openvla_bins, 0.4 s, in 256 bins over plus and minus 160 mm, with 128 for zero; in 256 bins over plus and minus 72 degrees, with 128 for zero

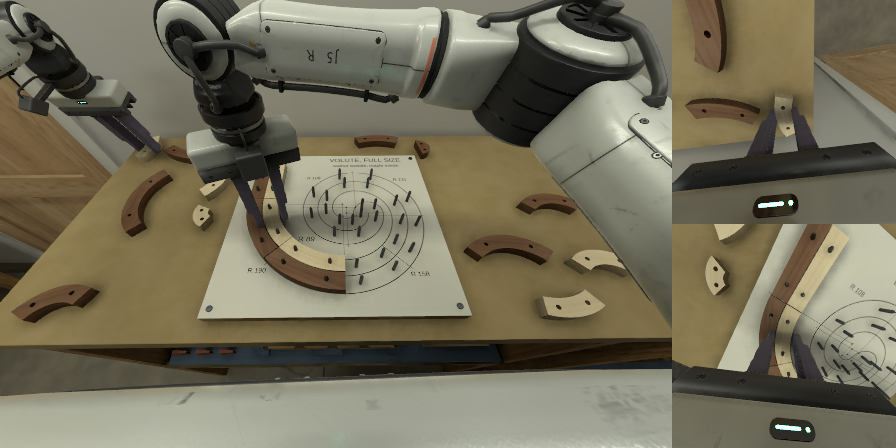R -118 -15 410, 0 61 79, 92 -31 24, 33. L -493 -203 585, 0 37 93, -100 1 0, 28. Base. Head -2 53. Camera 367, 0 -60 -80

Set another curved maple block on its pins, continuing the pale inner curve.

128 126 125 128 128 128 66 130 114 108 128 128 128 33 128 128 128 128 128
